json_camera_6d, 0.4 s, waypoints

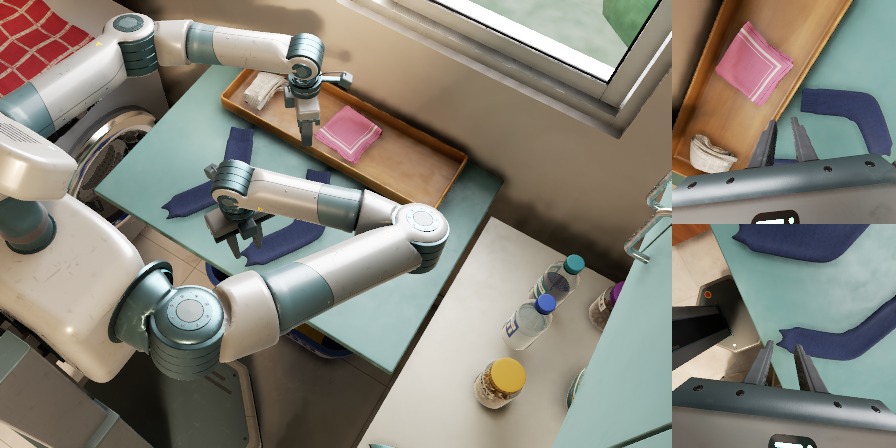R -191 48 1412, -3 46 89, 87 -43 25, 39. L -70 -205 1525, -3 48 88, 14 87 -47, 26. Base. Camera 2205, 5 -47 -88
{"right": {"position": [-0.191, 0.048, 1.412], "rotation": [-0.494, -0.777, 0.390, 0.869, -0.426, 0.253], "gripper": 0.039}, "left": {"position": [-0.070, -0.205, 1.525], "rotation": [0.990, -0.106, 0.097, 0.139, 0.872, -0.468], "gripper": 0.026}, "base": [0.000, 0.000, 0.000]}

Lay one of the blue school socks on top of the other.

{"right": {"position": [-0.191, 0.059, 1.431], "rotation": [-0.494, -0.777, 0.390, 0.869, -0.426, 0.252], "gripper": 0.039}, "left": {"position": [-0.040, -0.148, 1.524], "rotation": [0.995, 0.097, 0.003, -0.083, 0.864, -0.496], "gripper": 0.026}, "base": [0.000, 0.000, 0.000]}
